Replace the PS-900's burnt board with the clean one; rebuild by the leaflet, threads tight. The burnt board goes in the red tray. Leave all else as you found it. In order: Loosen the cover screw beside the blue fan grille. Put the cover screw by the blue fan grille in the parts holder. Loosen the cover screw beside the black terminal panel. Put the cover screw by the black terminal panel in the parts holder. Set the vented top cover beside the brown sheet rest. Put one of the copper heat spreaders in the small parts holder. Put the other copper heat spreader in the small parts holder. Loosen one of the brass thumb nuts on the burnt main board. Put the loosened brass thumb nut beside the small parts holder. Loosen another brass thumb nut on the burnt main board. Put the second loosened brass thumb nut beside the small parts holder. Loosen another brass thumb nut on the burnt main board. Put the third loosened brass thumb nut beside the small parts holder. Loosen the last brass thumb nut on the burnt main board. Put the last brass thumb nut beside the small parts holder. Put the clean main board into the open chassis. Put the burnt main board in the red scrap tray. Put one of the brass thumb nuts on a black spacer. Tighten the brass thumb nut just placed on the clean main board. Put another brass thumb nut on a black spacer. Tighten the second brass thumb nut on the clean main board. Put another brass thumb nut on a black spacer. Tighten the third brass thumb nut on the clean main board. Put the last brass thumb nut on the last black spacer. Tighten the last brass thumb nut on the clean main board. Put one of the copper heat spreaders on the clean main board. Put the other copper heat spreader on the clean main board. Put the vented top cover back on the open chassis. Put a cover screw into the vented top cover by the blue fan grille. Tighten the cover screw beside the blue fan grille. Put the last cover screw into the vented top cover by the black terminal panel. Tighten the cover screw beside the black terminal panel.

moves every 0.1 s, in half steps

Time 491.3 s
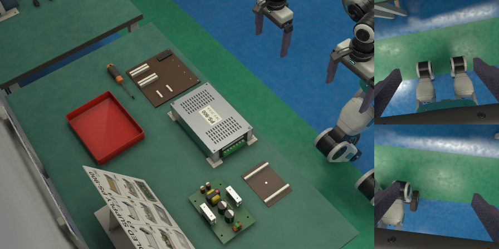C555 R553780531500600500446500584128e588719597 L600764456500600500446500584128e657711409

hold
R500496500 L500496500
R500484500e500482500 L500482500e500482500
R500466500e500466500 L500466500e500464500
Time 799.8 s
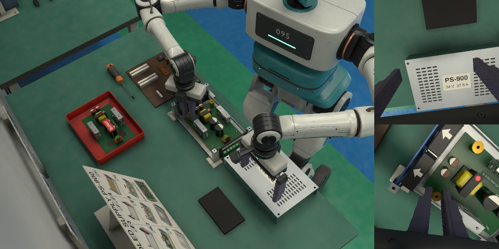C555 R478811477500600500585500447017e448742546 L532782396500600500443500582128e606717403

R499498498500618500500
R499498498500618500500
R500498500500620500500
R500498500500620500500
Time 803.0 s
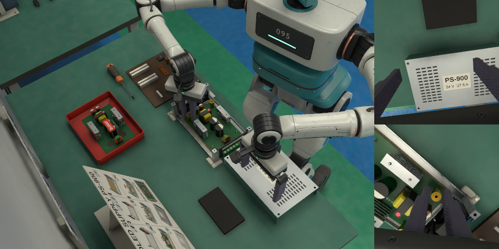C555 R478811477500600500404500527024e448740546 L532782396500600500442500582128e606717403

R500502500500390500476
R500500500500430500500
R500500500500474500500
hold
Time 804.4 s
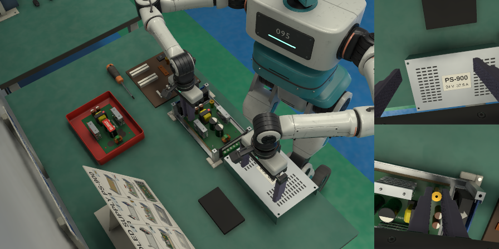C555 R478811477500600500446500584016e448741546 L532782396500600500442500582128e606717403

R500500500500618500500
R500500500500620500500e501500497
R500500500500620500500
R500500500500620500500
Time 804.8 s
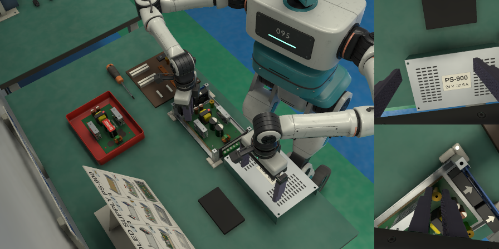C555 R478811477500600500532500595016e448742546 L532781396500600500442500582128e606717403

R500500500500620500500e500500500
R500500500500618500500
R500500500500618500500
R500500500500620500500e499496498
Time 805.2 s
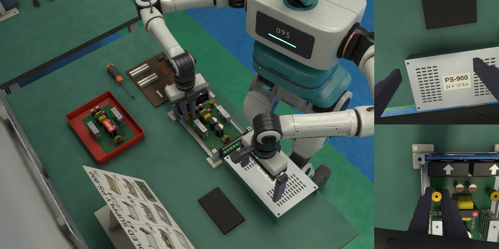C555 R478811477500600500590500544016e448742546 L532782396500600500442500582128e606717403

R499500498500620500500
R499500498500620500500
R499500498500620500500
R499500498500618500500
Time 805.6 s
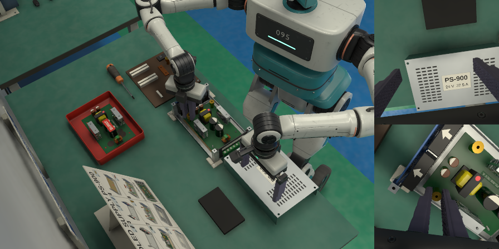C555 R478811477500600500590500457016e448742546 L532781396500600500443500582128e606718403

R499500498500618500500
R499498498498620501500
R499498498498620501500e501498502
R499498498500620500500
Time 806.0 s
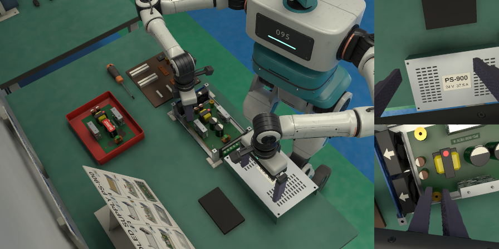C555 R478811477500600500512500401016e448743546 L532781396500600500442500582128e606717403

R499498498500620500500
R500498500500620500500
R500498500500602500510e499500503
R500498500500518500508
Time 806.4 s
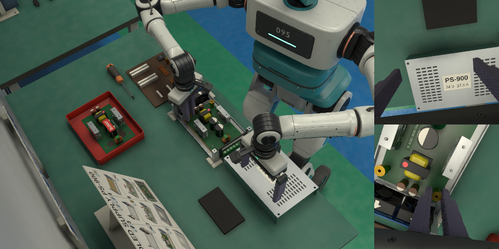C555 R478811477500600500439500421016e448744546 L532782395500600500442500582128e606716403

R500498500500430500500
R500500500500390500500
R500502500500382500500e498492501
R500502500500380500500
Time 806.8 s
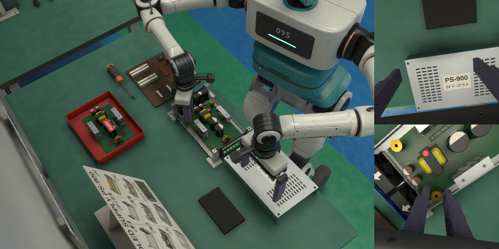C555 R478811477500600500494500400024e448743546 L532782396500600500442500582128e606717403

R500498500500380500500
R501498502500380500500
R501502502500380500500
R500500500500382500500e500492500
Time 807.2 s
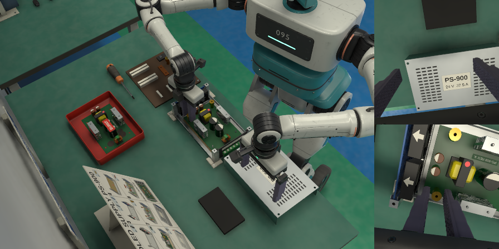C555 R478811477500600500575500434024e448743546 L532781396500600500443500582128e606718403

R500500500500382500500
R500500500500380500500
R500502500500380500500
R500500500500382500500
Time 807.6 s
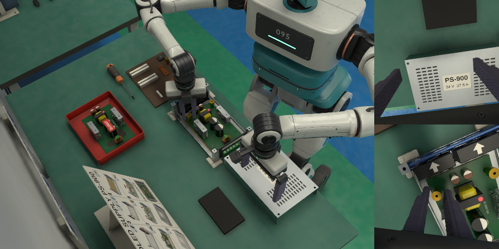C555 R478811477500600500600500506024e448742546 L532782396500600500442500582128e606717403

R500500500500382500500
R500500500500380500500e500492500
R498500501500380500500
R500500500500382500500
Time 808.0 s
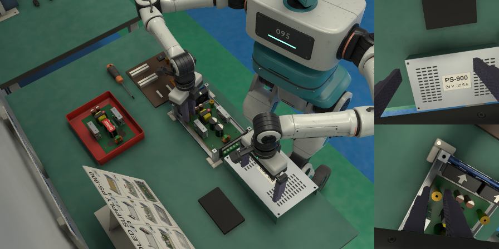C555 R478811477500600500548501588024e448741546 L532781396500600500442500582128e606717403

R500500500500382500500
R500500500500380500500
R500500500500380500500
R500500500501382502500e500490496
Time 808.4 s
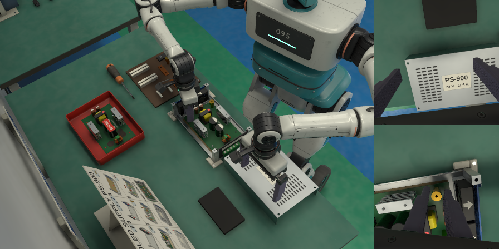C555 R478811477500600499461501592024e448742546 L532782396500600500442500582128e606717403

R500500500501382502500
R500500500502380499500
R500500500502380499500
R500500500500382500500
